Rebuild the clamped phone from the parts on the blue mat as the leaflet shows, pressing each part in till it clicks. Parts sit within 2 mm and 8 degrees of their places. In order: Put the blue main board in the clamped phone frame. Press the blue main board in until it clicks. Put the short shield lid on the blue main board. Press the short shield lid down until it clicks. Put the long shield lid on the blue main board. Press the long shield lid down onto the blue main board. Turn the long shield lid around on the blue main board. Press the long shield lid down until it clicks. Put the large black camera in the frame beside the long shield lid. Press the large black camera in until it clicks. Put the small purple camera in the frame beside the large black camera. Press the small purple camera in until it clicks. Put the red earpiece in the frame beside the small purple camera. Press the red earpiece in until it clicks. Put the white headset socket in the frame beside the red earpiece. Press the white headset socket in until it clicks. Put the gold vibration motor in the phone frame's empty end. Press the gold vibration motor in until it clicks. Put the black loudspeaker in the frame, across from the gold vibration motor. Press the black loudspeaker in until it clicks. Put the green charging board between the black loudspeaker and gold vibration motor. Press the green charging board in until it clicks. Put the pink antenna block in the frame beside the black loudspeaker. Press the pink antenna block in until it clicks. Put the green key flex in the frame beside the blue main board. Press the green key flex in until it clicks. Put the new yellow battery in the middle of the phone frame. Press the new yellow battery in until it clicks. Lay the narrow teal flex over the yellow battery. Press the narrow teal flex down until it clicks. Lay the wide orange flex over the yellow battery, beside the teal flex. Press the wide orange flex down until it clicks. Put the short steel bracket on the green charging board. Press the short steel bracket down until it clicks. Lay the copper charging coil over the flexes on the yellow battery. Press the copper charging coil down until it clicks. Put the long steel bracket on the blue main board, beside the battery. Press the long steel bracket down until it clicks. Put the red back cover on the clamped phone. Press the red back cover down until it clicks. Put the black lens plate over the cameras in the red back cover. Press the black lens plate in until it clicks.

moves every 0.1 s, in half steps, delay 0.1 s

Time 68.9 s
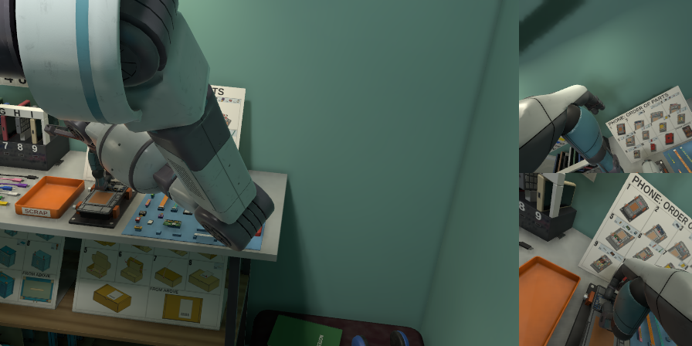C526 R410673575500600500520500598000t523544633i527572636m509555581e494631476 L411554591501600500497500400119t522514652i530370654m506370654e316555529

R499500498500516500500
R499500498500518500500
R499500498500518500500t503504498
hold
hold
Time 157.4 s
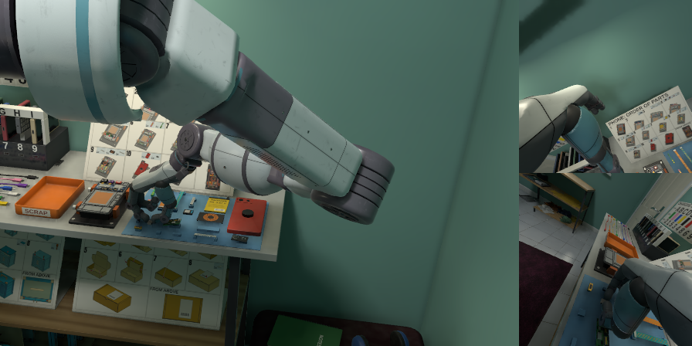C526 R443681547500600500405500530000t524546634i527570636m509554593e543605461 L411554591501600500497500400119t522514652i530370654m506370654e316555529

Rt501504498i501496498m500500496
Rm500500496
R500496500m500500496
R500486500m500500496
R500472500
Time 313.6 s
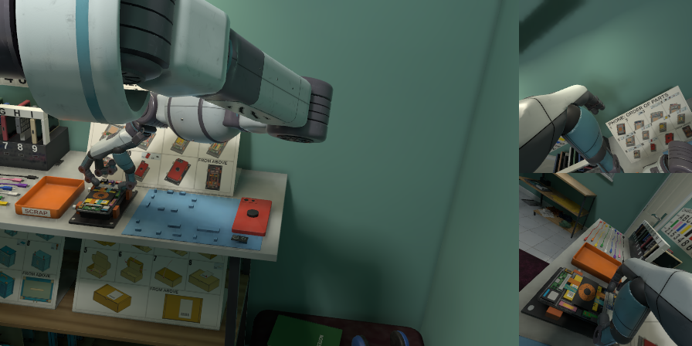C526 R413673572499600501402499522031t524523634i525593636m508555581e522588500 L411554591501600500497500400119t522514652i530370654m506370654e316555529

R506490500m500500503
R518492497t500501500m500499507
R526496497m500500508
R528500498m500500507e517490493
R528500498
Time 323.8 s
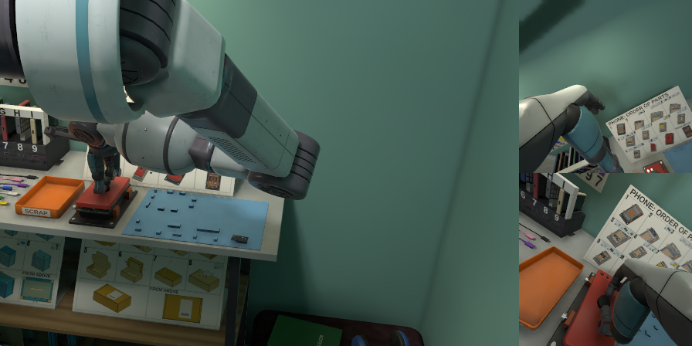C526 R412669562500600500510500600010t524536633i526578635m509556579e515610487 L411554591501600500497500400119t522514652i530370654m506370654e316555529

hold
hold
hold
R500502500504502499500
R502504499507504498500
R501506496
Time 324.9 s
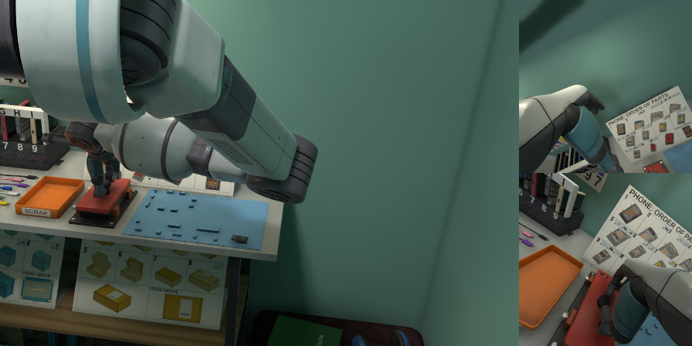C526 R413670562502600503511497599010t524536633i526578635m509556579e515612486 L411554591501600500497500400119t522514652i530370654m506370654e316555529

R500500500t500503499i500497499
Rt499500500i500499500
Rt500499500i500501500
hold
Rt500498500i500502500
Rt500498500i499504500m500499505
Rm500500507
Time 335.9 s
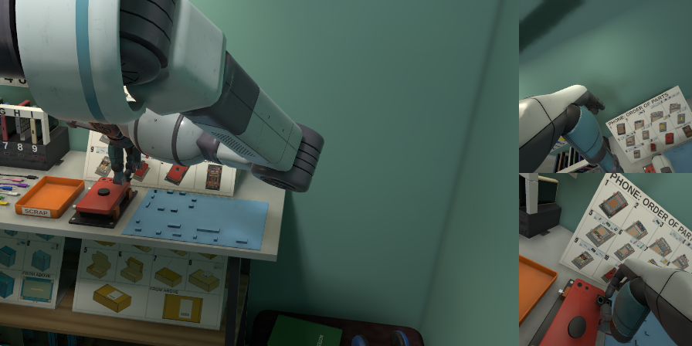C526 R419667576500600499521501598006t524539633i527575636m509555581e514607491 L411554591500600500497500400119t522514652i530370654m506370654e316555529

R450506529e451506525
R463510520
R478516512
R490516505
hold
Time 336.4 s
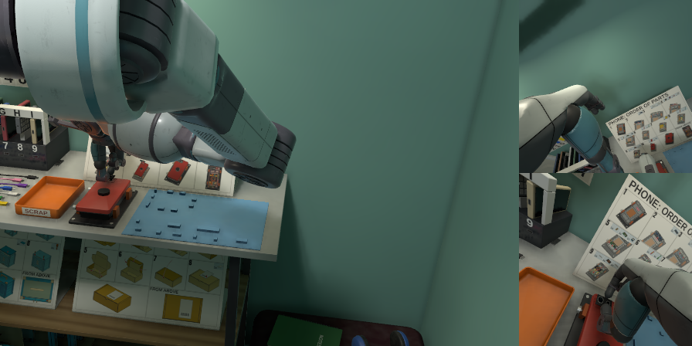C526 R410671581500600499521501598006t524539633i527575636m509555581e504609495 L411554591500600500497500400119t522514652i530370654m506370654e316555529

hold
hold
hold
hold
R499502498500498500500
R499502496500496500500
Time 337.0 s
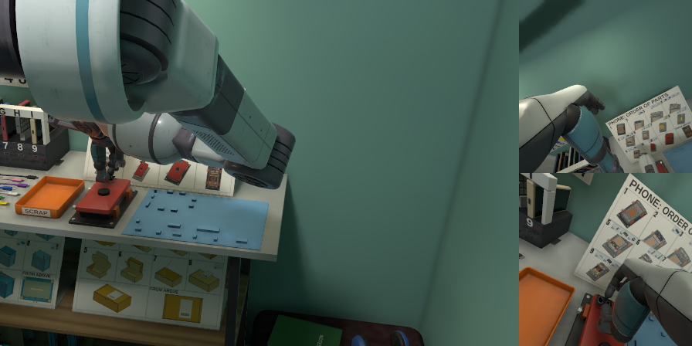C526 R410671581500600500521500598006t524539633i527575636m509555581e504609495 L411554591501600500497500400119t522514652i530370654m506370654e316555529

R501502496
R502502501
R500504500
hold
hold
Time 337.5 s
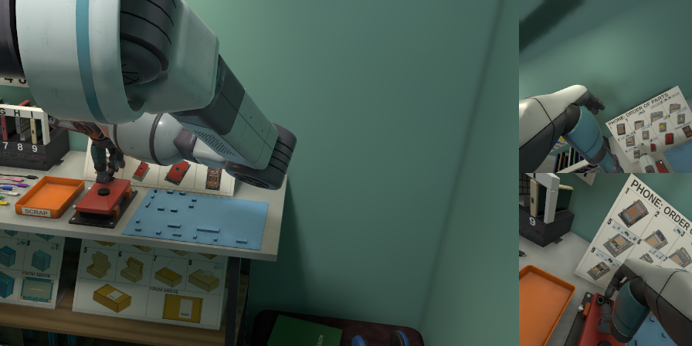C526 R410671581500600500519500598006t524539633i527575636m509555581e505609495 L411554591501600500497500400119t522514652i530370654m506370654e316555529

hold
Rt500503499
Rt500501500i500499500
Rt500499500i500501500
hold
Rt500498500i500502500
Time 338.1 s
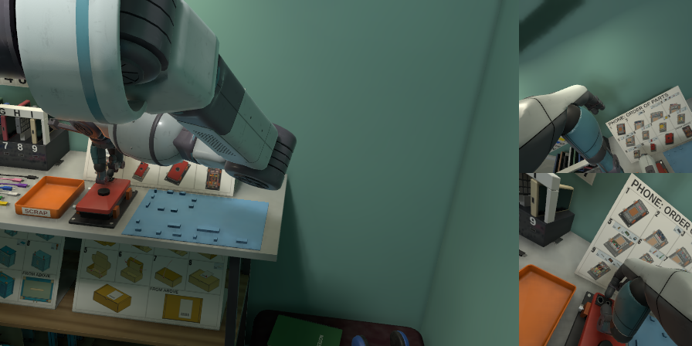C526 R410671581500600500519500598006t524539633i527575636m509555581e505609495 L411554591501600500497500400119t522514652i530370654m506370654e316555529

Rt500499500i500503500m500499504
Rt500501500m500500507
Rt500501500m500500508
Rm500500507
R500498500m500500505
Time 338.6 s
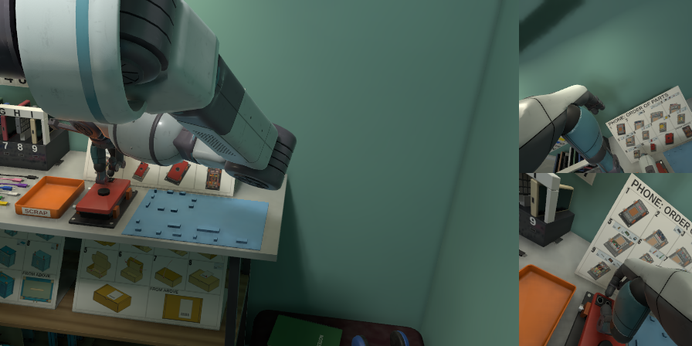C526 R410671581500600500519500598008t524538633i527579636m509554588e505609495 L411554591501600500497500400119t522514652i530370654m506370654e316555529

R500496500
R500494500
R501492498
R499492489m500500501
R498494479498500499500
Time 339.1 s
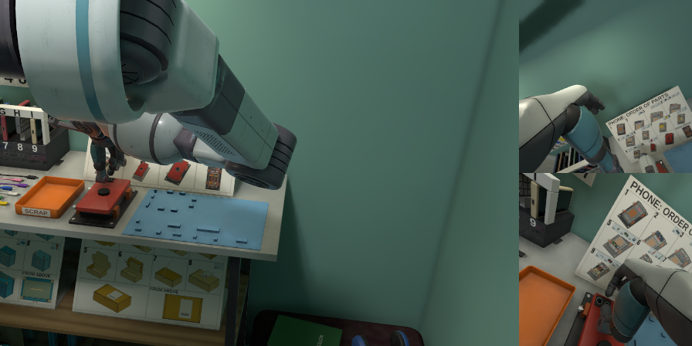C526 R410670580500600500519500598008t524538633i527579636m509554592e505609494 L411554591501600500497500400119t522514652i530370654m506370654e316555529

R497498474496500501500
R497500476494500500500
R498506485
R499510496e502498501
R500514500
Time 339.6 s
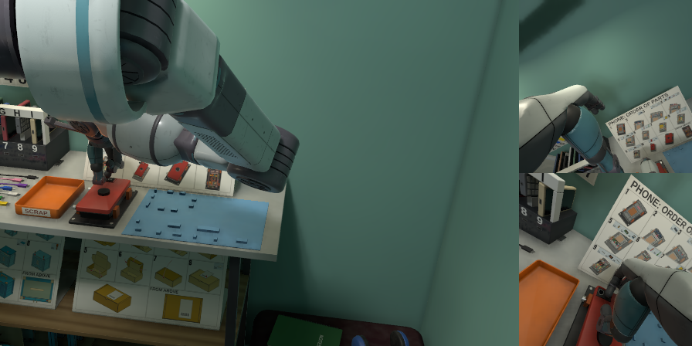C526 R410670575500600497519503598008t524538633i527579636m509554593e506610493 L411554591501600500497500400119t522514652i530370654m506370654e316555529

R499512502
R500516500i499500500
R501518498
R501518498
R501516498
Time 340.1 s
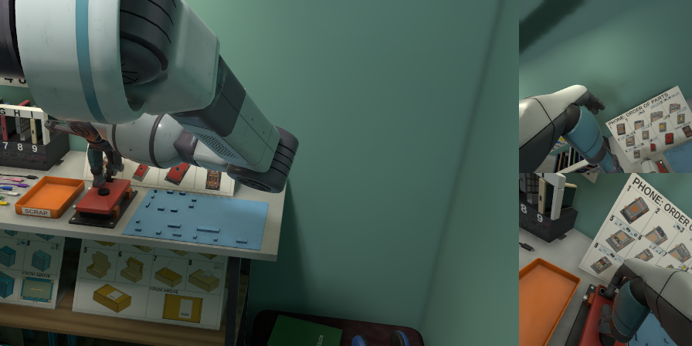C526 R410672575500600498519502598007t524538633i527577633m509554593e506610493 L411554591501600500497500400119t522514652i530370654m506370654e316555529

R501506496i499502504
R501498496
R502488499500500500500
R505480497502500499500i499502503
R507476498502500499500i500501501
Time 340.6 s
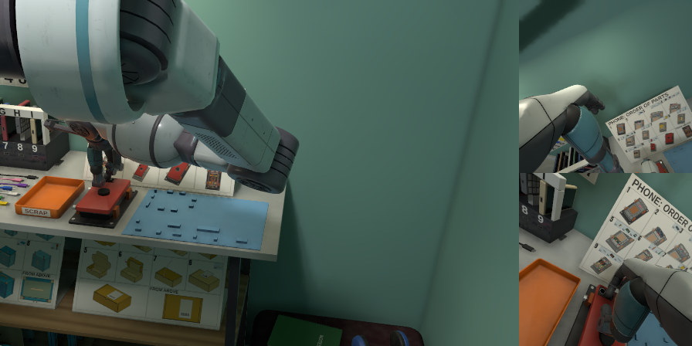C526 R410670575500600498519502598008t524538633i526579637m509554593e507610493 L411554592501600500497500400119t522514652i530370654m506370654e316555529

R507480498502500499500i500500499
hold
Ri500499498
hold
R500500500
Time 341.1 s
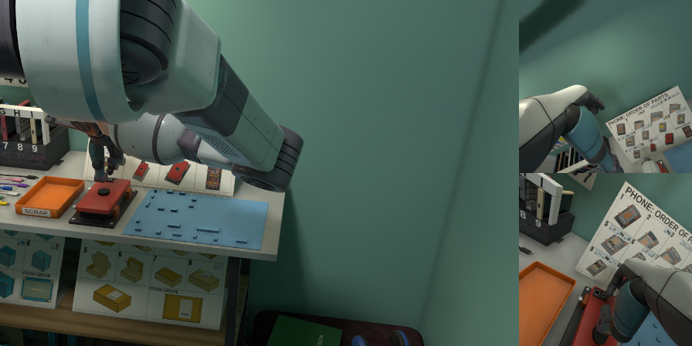C526 R411667574500600500519500598008t524538633i526579636m509554593e508609493 L411554591501600500497500400119t522514652i530370654m506370654e316555529

hold
hold
R497510503498500501500e499496504
R493520504495500503500
R494520505
R498516501498500501500
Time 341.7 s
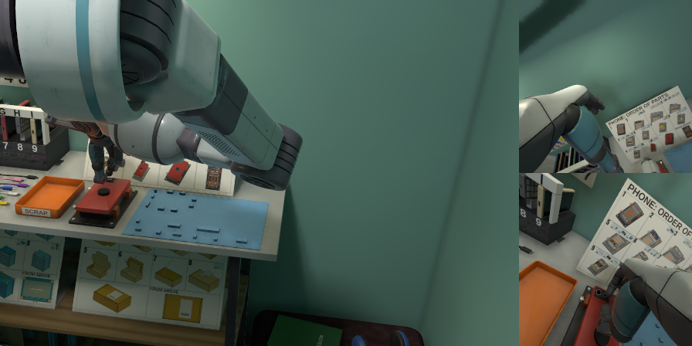C526 R410669575500600498519502598007t524538633i526578635m509554593e507609493 L411553591501600500497500400119t522514652i530370654m506370654e316555529

R500512500
R500514500
R500518500
R501524498
Ri500501503
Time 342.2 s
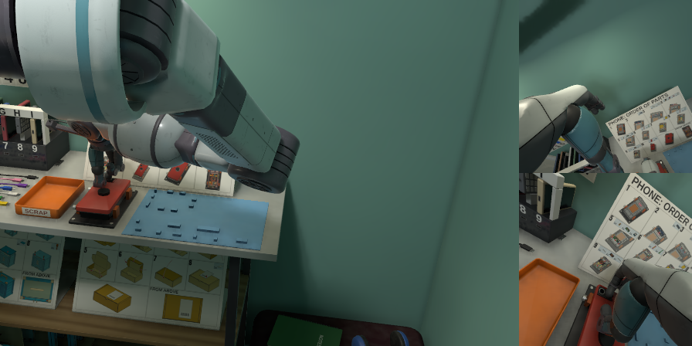C526 R410672575499600498519503598007t524538633i527577633m509554593e506610493 L411553591501600500497500400119t522514652i530370654m506370654e316555529

Ri499502504
R499508496i499503505
R499498496
R501488496499498498500i499503504
R505480497501498496500i499503503e508488507
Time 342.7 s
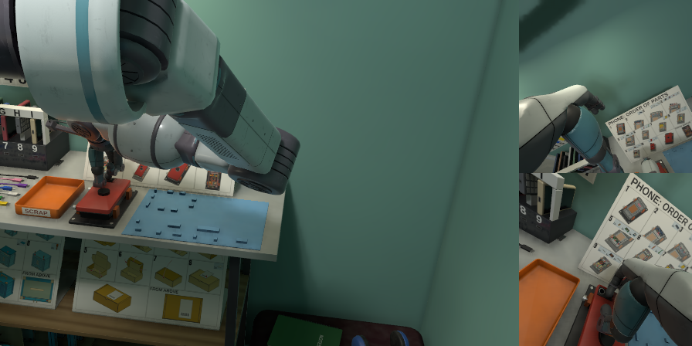C526 R410671575499600498519503598007t524538633i526578635m509554593e506611493 L411554591501600500497500400119t522514652i530370654m506370654e316555529

R507478498504500499500e511486505
R507482498504500499500i501499499e510492501
R507492498i501498498
hold
R499500502i500499499
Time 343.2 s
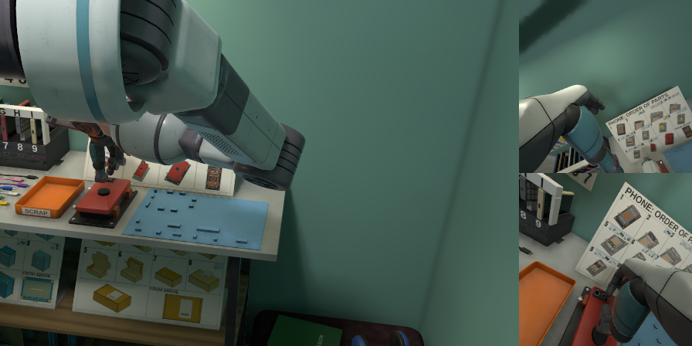C526 R412667574500600500519500598008t524538633i526579637m509554593e509609493 L411554591501600500497500400119t522514652i530370654m506370654e316555529

hold
hold
hold
R501488498t500498500i500502500
R500474500t500495500i499505500
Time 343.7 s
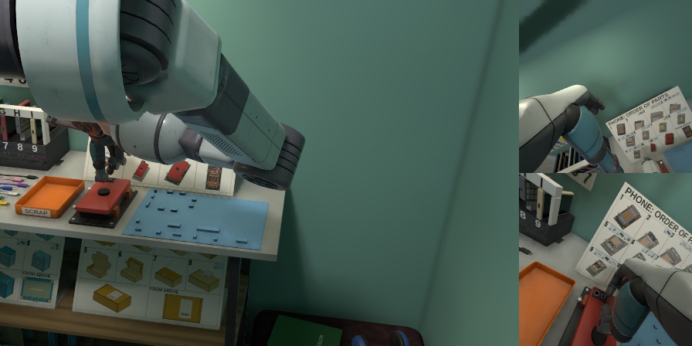C526 R411667575500600500519500598008t524538633i526578636m509554593e509609493 L411554591501600500497500400119t522514652i530370654m506370654e316555529

R500460500t500491500i499508500
R502450501t500489500i499510499
R500434500t499489502i498511501e507474517
R500420500t497489508i498511507e506466521
R500408500t496489513i497507511e505464525
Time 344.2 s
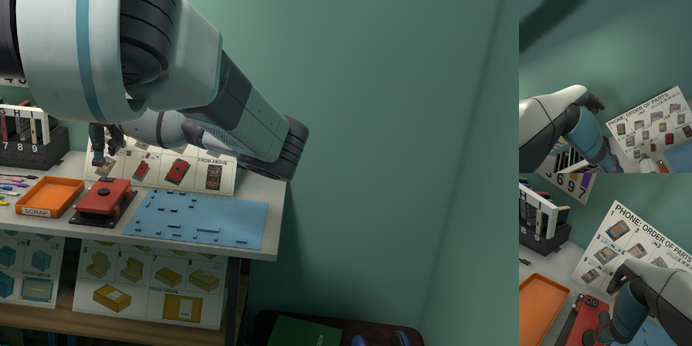C526 R412653575500600501519499598028t524525635i524592636m509554593e510605496 L411554591501600500497500400119t522514652i530370654m506370654e316555529

R501402498t498491515i497510517e505464525
R508406488t503489512i499507512e511466520
R516412474t503490507i500511506e520470508
R531446445t501490502i500511501e540484485
R547480420t498489500i500512500e557496463
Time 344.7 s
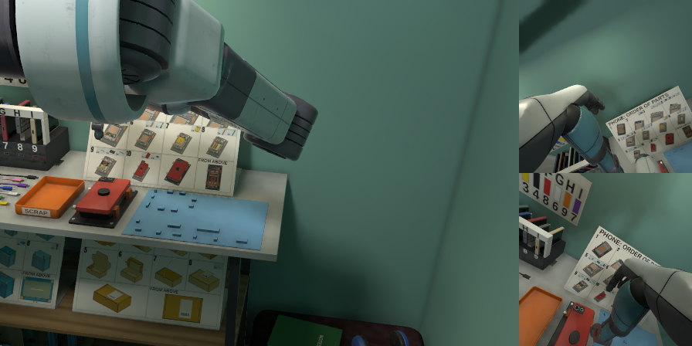C526 R414628571500600501518499598053t524507653i522608655m509554593e514596500 L411554592501600500497500400119t522514652i530370654m506370654e316555529

R553500407t499488500i500511500e565502451
R555502408t499488500i500510500e564502448
R553502409t499492500i500507500e562500446
R550504411e561496445
R545502420496500499500t500499500i500501500
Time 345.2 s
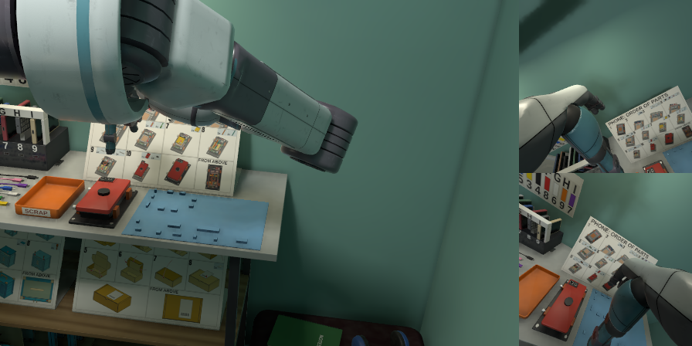C526 R428627546500600501518499598078t521491653i521625654m509554593e530595487 L411554591501600500497500400119t522514652i530370654m506370654e316555529

R540504429
R535504440
R529502452
R521502467
R513502477
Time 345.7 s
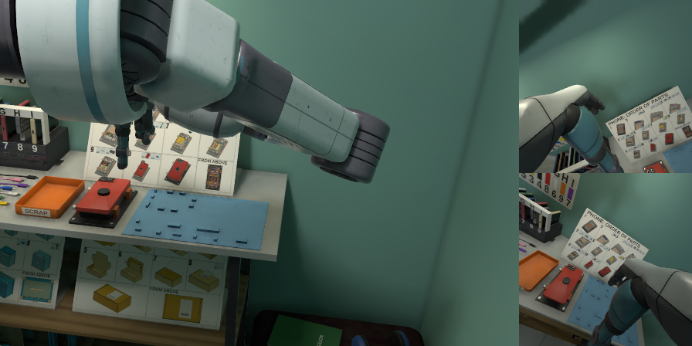C526 R438627529500600500518500598079t521491653i521626654m509554593e543594474 L411554591501600500497500400119t522514652i530370654m506370654e316555529

R506502487
hold
hold
hold
hold
R498500506500496500500t500503500i500495501
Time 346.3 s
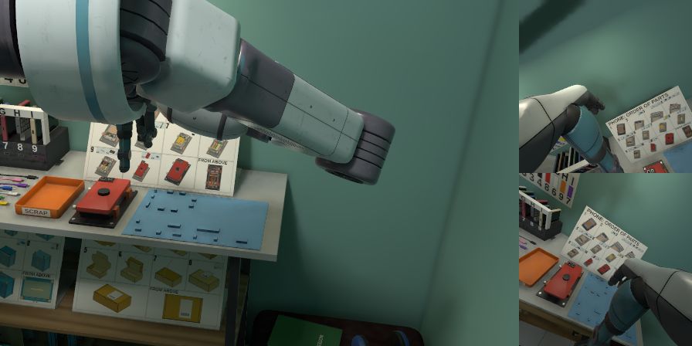C526 R439627527500600499519501598079t521491653i521626654m509554593e544593473 L411554591501600500497500400119t522514652i530370654m506370654e316555529

R495502511500490500500t500506500i500491501e505488504
R489504522500484500500t500509500i500489500
R486508531500476500500t500510500i500490500
R481512540499468502500t500511500i500491500
R477518547499460502500t500511500i500490499
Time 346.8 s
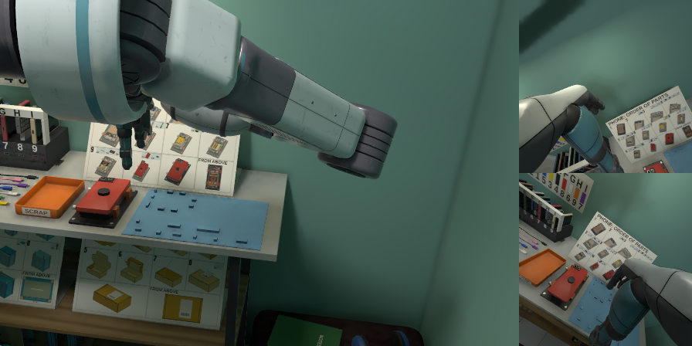C526 R436628533501600499503501600061t521502653i521612655m509554593e545591474 L411554591501600500497500400119t522514652i530370654m506370654e316555529

R473524554501454502500t500509498i500490493
R469530560501452502500t500510492i501490488e501484511
R468536565501448502500t502510486i503492485e496484520
R464542569501444502500t503510482i503492487e489488524
R464548571499442502500t502507487i502491492
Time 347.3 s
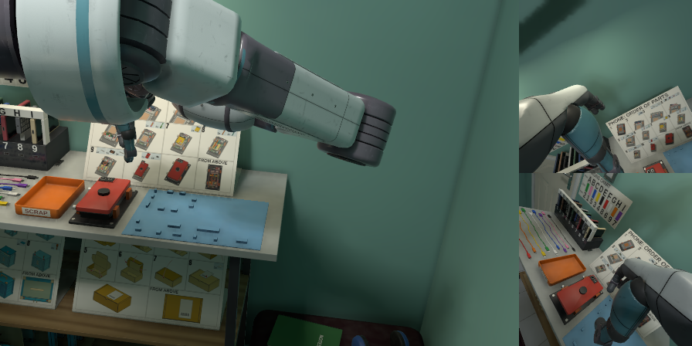C526 R427638550502600499455501589032t524521640i524593638m509554593e544587479 L411554591500600500497500400119t522514652i530370654m506370654e316555529

R463550572501442502500t500507494i500496497
R464556571501444504500i500497499
R463558568501444504500t500502500
R463556566501446502500
R466556563501450502500t500501499i500499500
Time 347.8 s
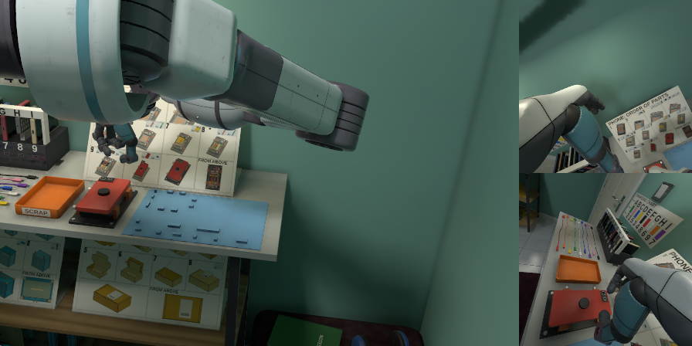C526 R418651567501600500419501558023t524527634i525588635m509554593e535586489 L411554591500600500497500400119t522514652i530370654m506370654e316555529

R469554555501454502500t500501499
R472550550501458502500t500503499i500497499m500500497
R477542541500464500500t501500500i500499500m500501500
R481534534500472500500t500501500i500501500
R487524523502480501500m500500501
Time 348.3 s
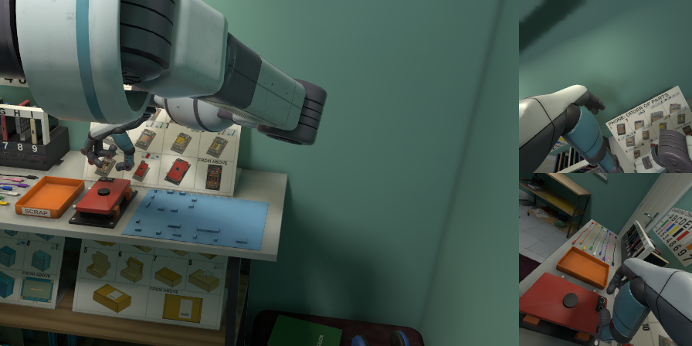C526 R411664581500600500403500522021t525529633i525586635m509555592e518589501 L411554591500600500497500400119t522514652i530370654m506370654e316555529

R492516512502488501500
R496506505
R499502502
R500500500500500500500
hold
hold
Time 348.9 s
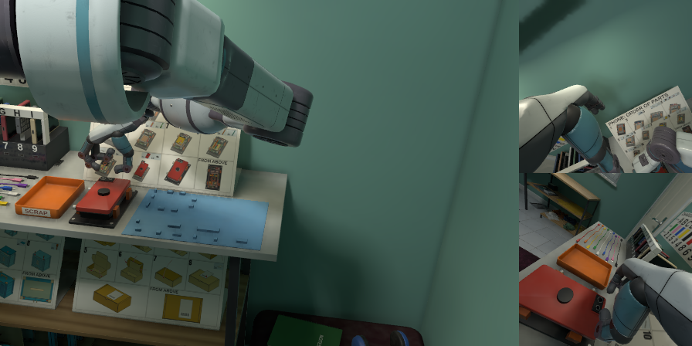C526 R409667584500600501401499515021t524530633i525587635m509554592e512591504 L411554591501600500497500400119t522514652i530370654m506370654e316555529

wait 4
R499506496
R500514494
R500516494501500498500
R499514496e499498502
R499512498
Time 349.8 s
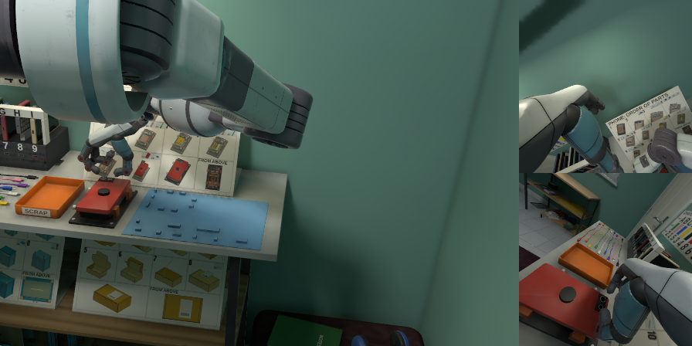C526 R409669583500600501401500515021t524530633i525587635m509554592e512592503 L411554591501600500497500400119t522514652i530370654m506370654e316555529

R501512498
R501508498
R500504500
hold
hold
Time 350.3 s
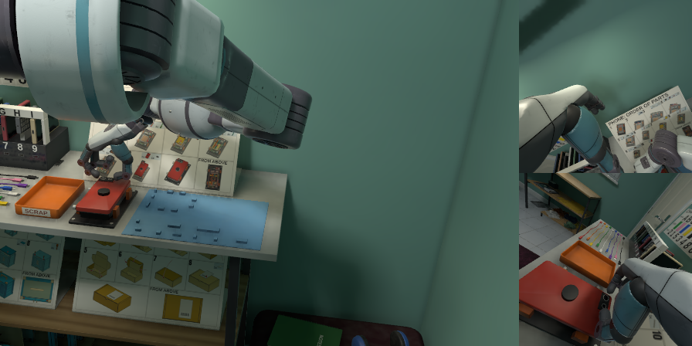C526 R409672582500600501401500515021t524530633i525587635m509554592e512592504 L411554591501600500497500400119t522514652i530370654m506370654e316555529

hold
Rt500501500i500499500
Rt500505500i500495500
hold
Ri501496500
Rt500499500i500499500
Rt500501499i500497499m500500497
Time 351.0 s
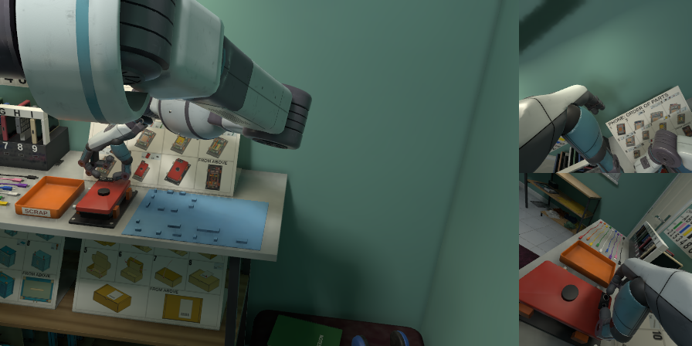C526 R409672582500600501401500515017t524532634i525585635m509554592e512592504 L411554591501600500497500400119t522514652i530370654m506370654e316555529

Rm500499496
Rt500503499i500496499
Ri501496499m500500496
Rm500500496
Rm500500496
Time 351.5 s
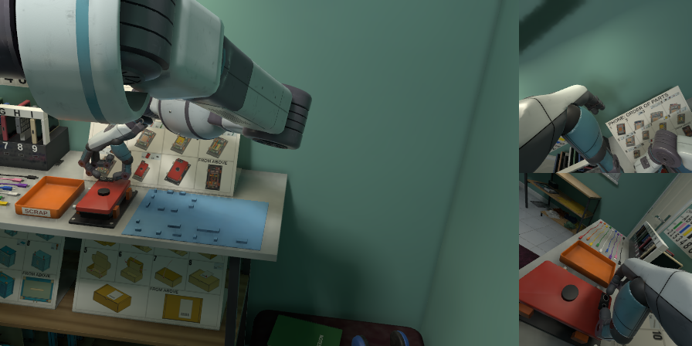C526 R409672582500600501401500515017t524532633i525584635m509554588e512592504 L411554591501600500497500400119t522514652i530370654m506370654e316555529

Rt500504499m500500496
R500500500
R500498500
R501498502500502500500m500501498
R503498505500504500500
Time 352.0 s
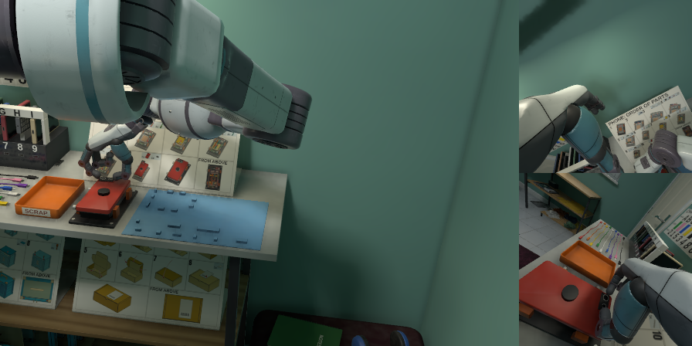C526 R409672582500600501401500515017t524532633i526584635m509554583e512592504 L411554591501600500497500400119t522514652i530370654m506370654e316555529

Ri500496499
hold
R502500501t500501500
Rt500501500
Rt500501500i500497499
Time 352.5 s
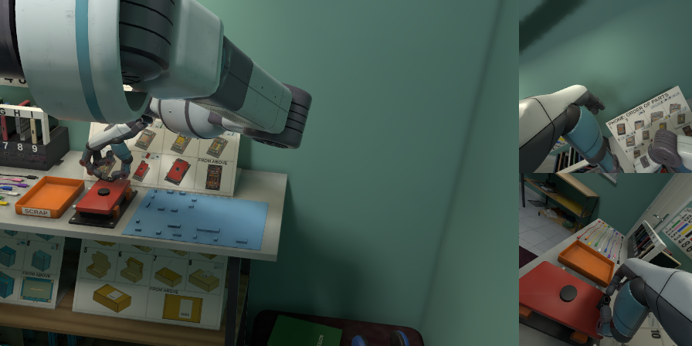C526 R409671583500600501401500516012t524536632i526582635m509555581e512592504 L411554591501600500497500400119t522514652i530370654m506370654e316555529

Rt500501500i500496499
Rt500501500i501496499
hold
hold
hold
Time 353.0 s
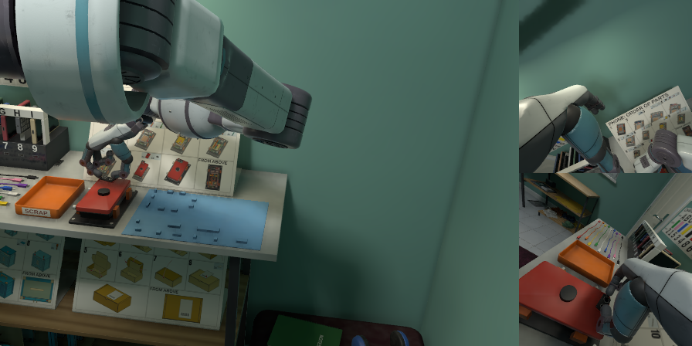C526 R409671583500600501401500516010t524537632i526581635m509555581e512592504 L411554591501600500497500400119t522514652i530370654m506370654e316555529

R500500500
hold
Rt500501500i500496499
hold
hold
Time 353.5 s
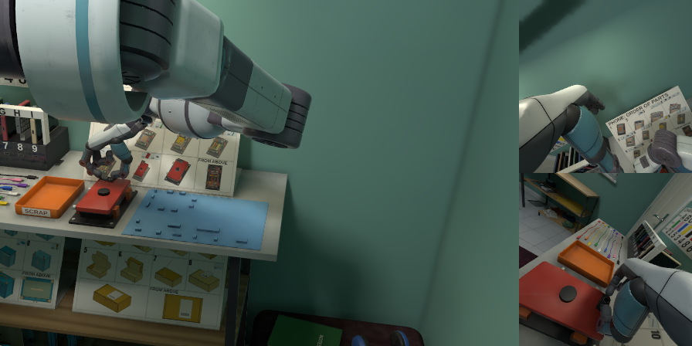C526 R409671583500600501401500516010t524538632i526580635m509555581e512592504 L411554591501600500497500400119t522514652i530370654m506370654e316555529

Rt500501500i501496499
hold
hold
hold
hold
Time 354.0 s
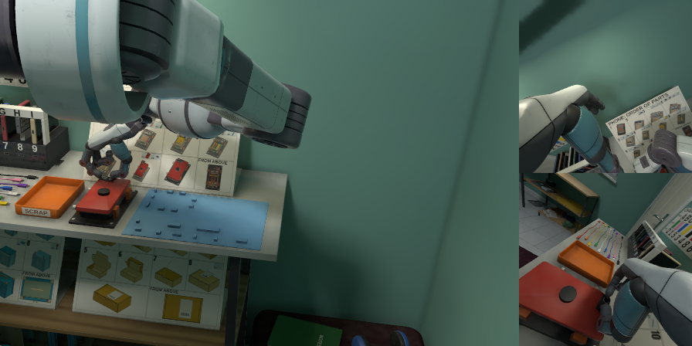C526 R409671583500600501401500516008t524538633i526580636m509555581e511592504 L411554591501600500497500400119t522514652i530370654m506370654e316555529

Ri500496498
hold
hold
hold
Rt500501500
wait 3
Rt500498500i500499499m500500503
Rt500495500i500502499m500500507
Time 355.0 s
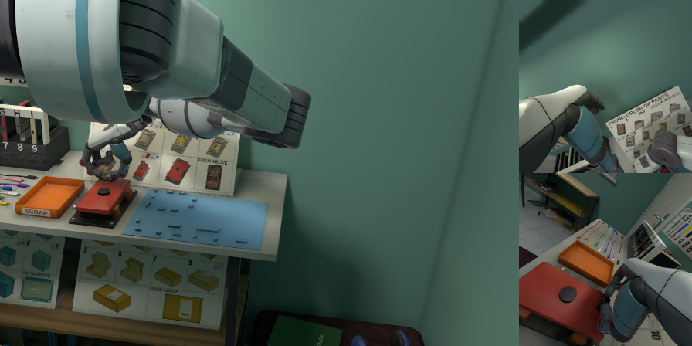C526 R409671583500600501401500516007t525539633i526580635m509555581e511592504 L411554591501600500497500400119t522514652i530370654m506370654e316555529

Rt500493501i500504500m500500508
Ri500504500m500500508
Rm500500506
R500498500
R500496500
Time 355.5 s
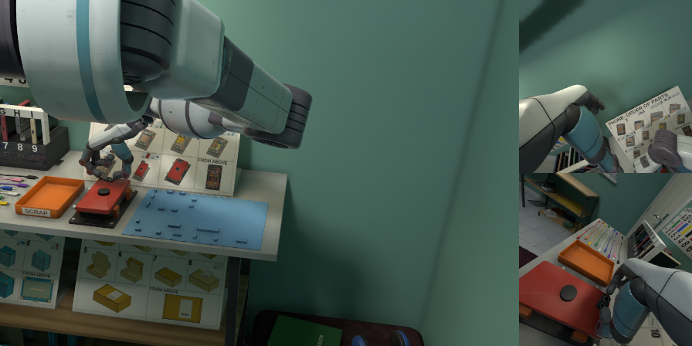C526 R409671583500600501401500516016t524533633i526584635m509555592e512592504 L411554591501600500497500400119t522514652i530370654m506370654e316555529

R500494500
R500492500500506500500
R499490502500512500500
R501486504499518502500
R501486504499520502500
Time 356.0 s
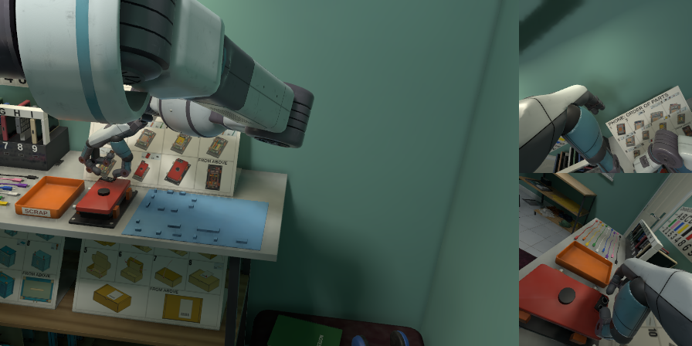C526 R409670583500600501402500521017t524532634i526584635m509555593e513591503 L411554591501600500497500400119t522514652i530370654m506370654e316555529

hold
R498498499500504500500
hold
hold
hold
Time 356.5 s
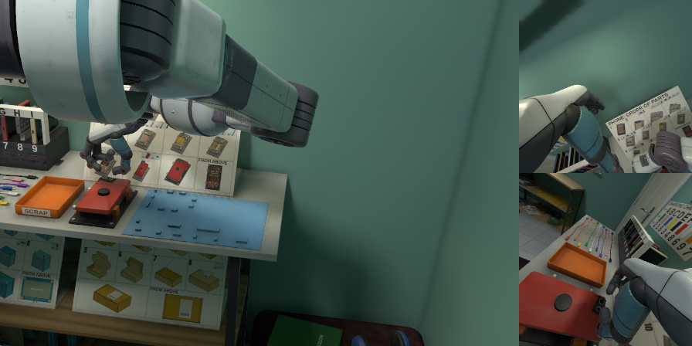C526 R409668584500600500405500530017t524532634i526584635m509555593e515591503 L411554591501600500497500400119t522514652i530370654m506370654e316555529

R503500497500530500500t500502500i500498500e511532472
R506500495500560500500t500505500i500495500e512574441
R507502492502572501500e498604424
R507500496504576501500i501495500e485600426
R507500496502580501500
